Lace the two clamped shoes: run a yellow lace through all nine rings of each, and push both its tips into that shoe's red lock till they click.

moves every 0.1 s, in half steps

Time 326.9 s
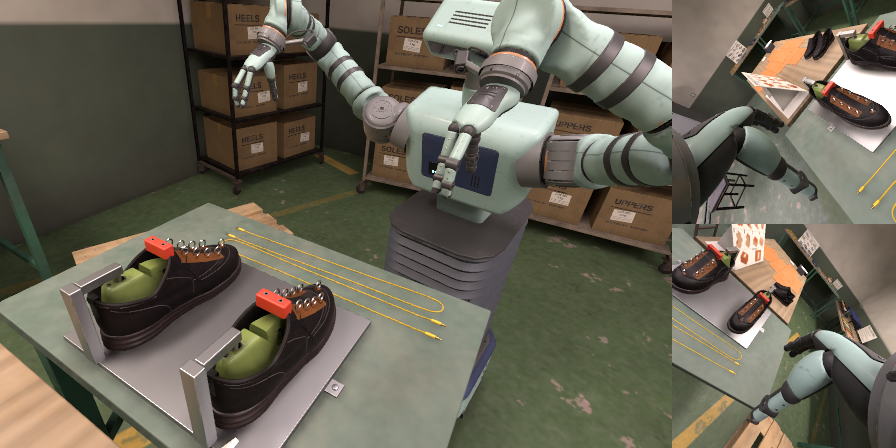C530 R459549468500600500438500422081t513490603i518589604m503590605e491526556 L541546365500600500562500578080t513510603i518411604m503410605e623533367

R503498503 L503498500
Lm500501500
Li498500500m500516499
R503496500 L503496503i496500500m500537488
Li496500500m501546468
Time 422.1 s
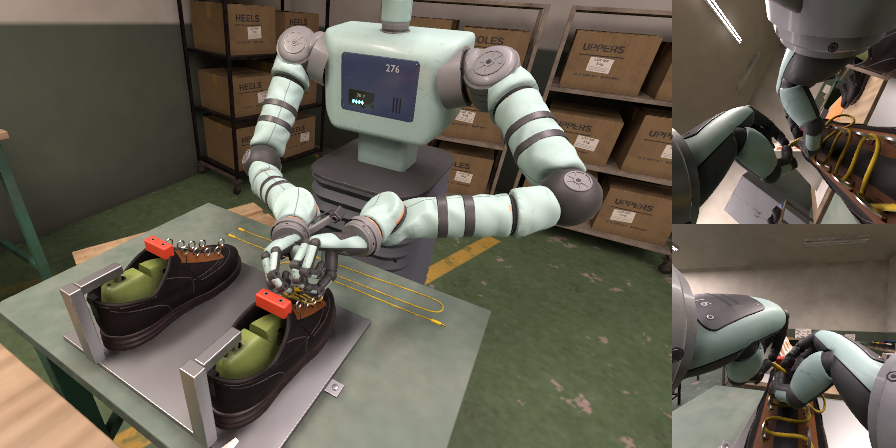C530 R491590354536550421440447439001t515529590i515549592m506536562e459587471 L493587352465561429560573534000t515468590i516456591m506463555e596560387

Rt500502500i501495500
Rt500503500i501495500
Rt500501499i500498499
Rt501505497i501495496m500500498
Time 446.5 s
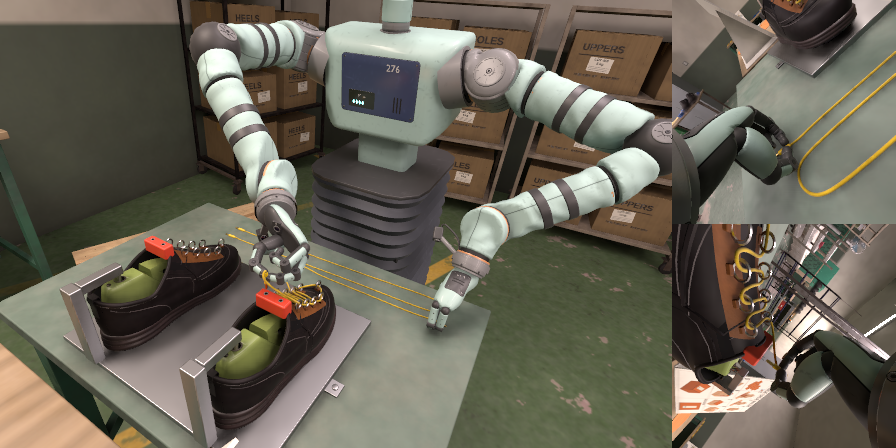C530 R481579349458520411591500458000t515532590i517544591m506537553e445522444 L552624378491599505551500586000t515469590i516455591m506463559e632541399

L500450500506498515500
L492440493509496523500t501496499i501505498m500500499
L479440484512496528500t501495498
L466450473514496531500t501494498i501506497m500500498
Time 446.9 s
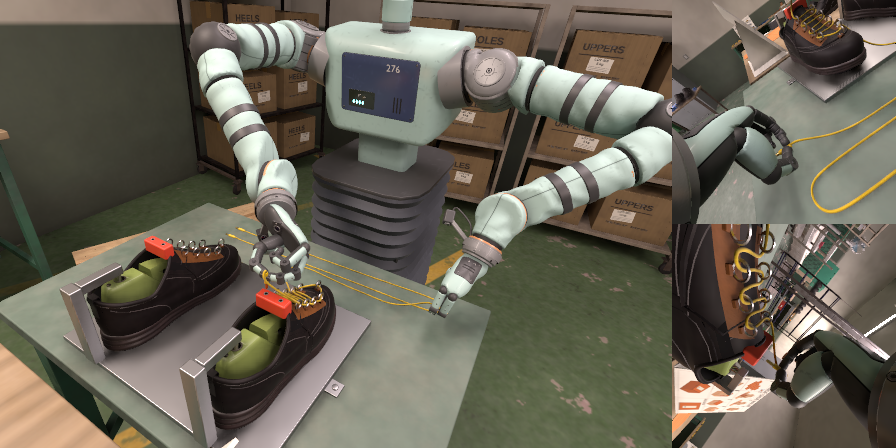C530 R481579349458520411591500458000t515532590i517544591m506537553e445521444 L550613376475596512548502587000t515469590i517456592m506463558e635533401

L457460465515496533500t501493497i500507496
L452466461513496534500t501492496
L450468462513496534500i500508495m500500499
L451468464515494533500
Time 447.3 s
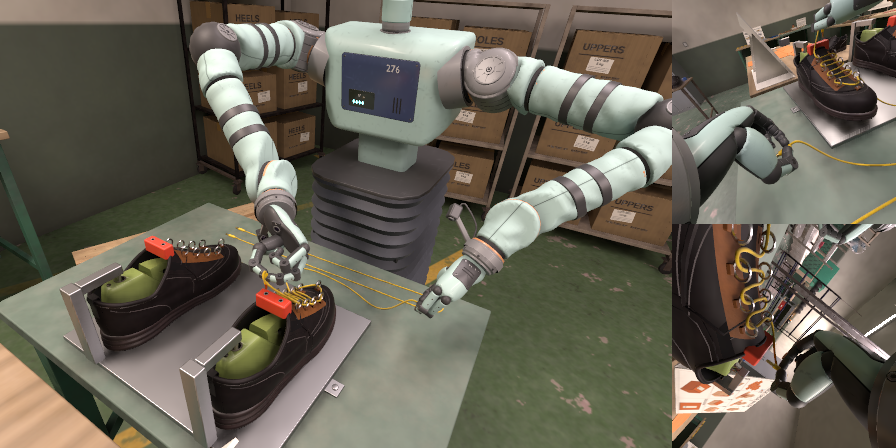C530 R480579349458520411591500458000t515532590i517544591m506537553e445522444 L540606369454586520546504589000t515469590i516456592m506463557e633534399

L451466464515494533500t501491495i501509494m500500498
L451466464513496534500t502490495i500510494
L451468464513496534500
L451470464513494534500t502489494i501511492m500500499
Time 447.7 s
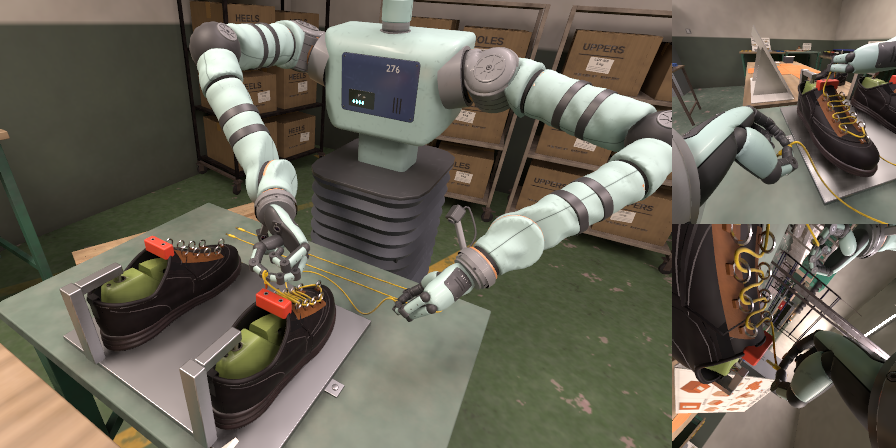C530 R480579349458520411591500458000t515532590i517544591m506537553e445521444 L527598359431567528541505591000t515469590i516456592m506463555e628538395

L449468465514494536500
L451468464514494536500t502487493i503512491m500499499
L451468464515494533500
L449470465515494533500
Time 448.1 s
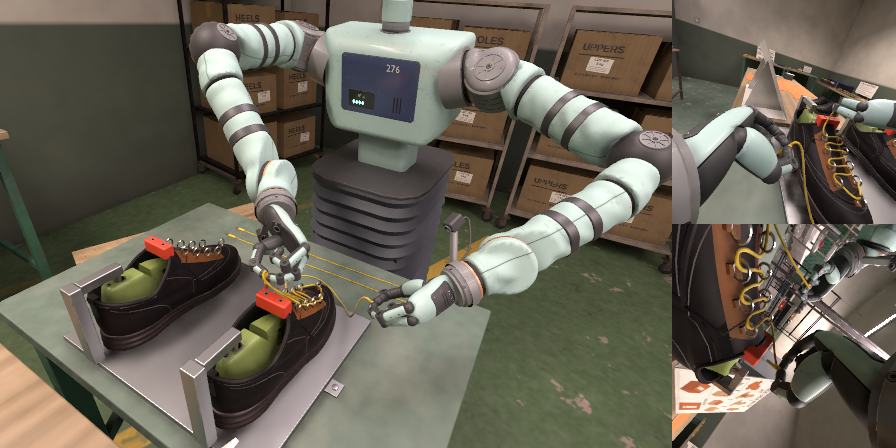C530 R481579349458520411591500458000t515532590i517544591m506537553e445521444 L516591350415542531536504593000t515469590i516456592m506462554e620546392

L449470465513494534500
L449474467512494532500
L450482474514494531500e446552494
L451490480515494533500
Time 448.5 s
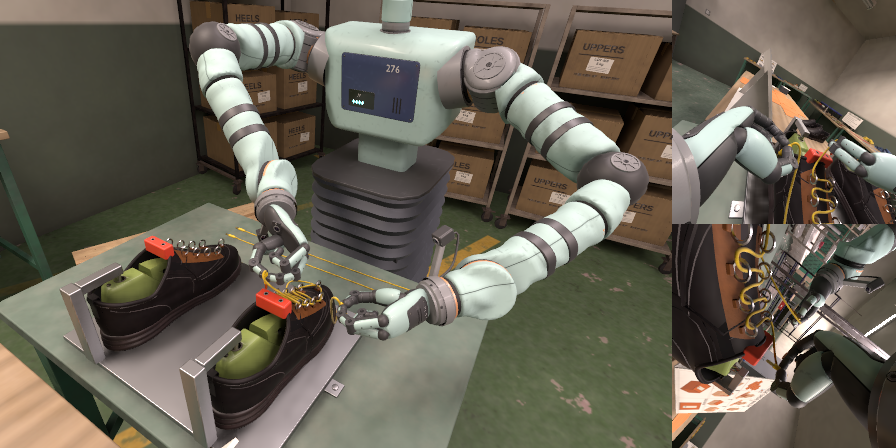C530 R480579349458520411591500458000t515532590i517544591m506537553e445521444 L504585343406516531532502595000t515469590i516456592m506462554e610555389

L453496483513494534500
L458500487513494530500
L465500492510496524500
L480498498505498513500
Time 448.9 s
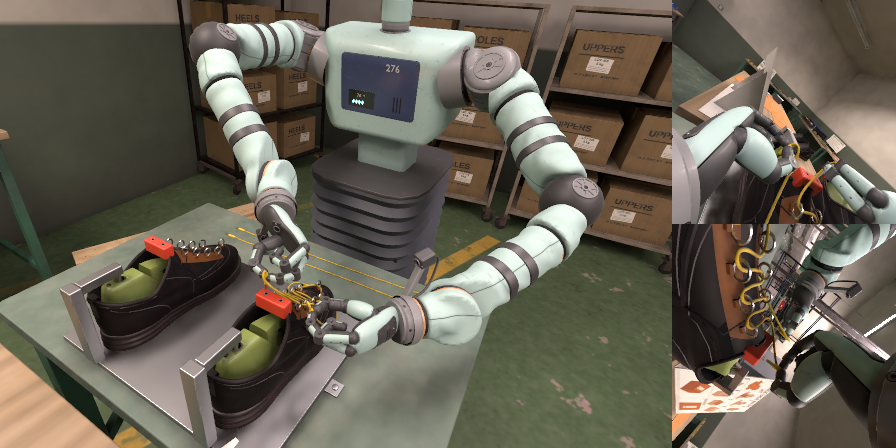C530 R480579349458520411591500458000t515532590i517544591m506537553e445521444 L495584339405492529529500596000t515469590i516456592m506462554e598565390

L492498502502498503500
hold
hold
hold
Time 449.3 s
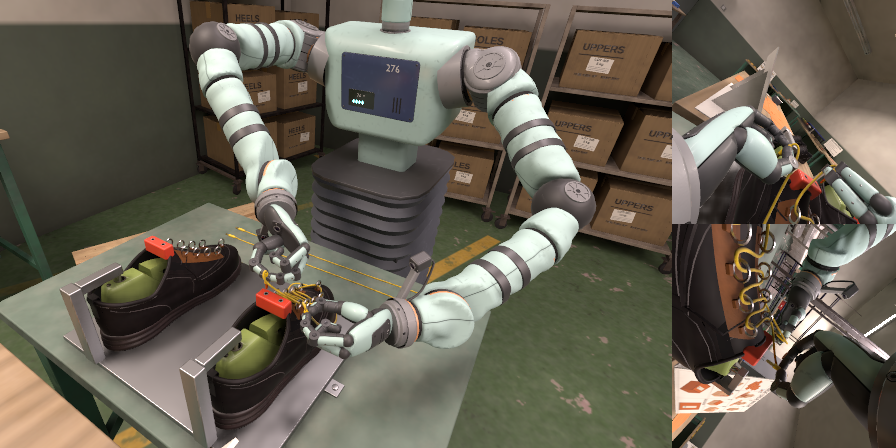C530 R481579349458520411591500458000t515532590i517544591m506537553e445521444 L494584339404490528528500596000t515469590i516456592m506462554e597566390

R499496503
hold
hold
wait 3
R499498503495500499500
